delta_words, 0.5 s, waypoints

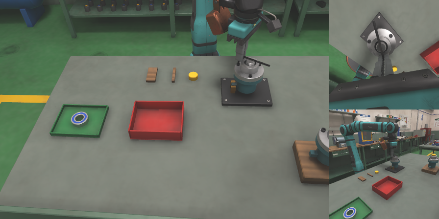R 183 527 697, -1 100 1, -60 0 -80, 4. Camera 662, -5 73 68, 100 7 0

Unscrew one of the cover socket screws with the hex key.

R away 2 ccw 47 close 4
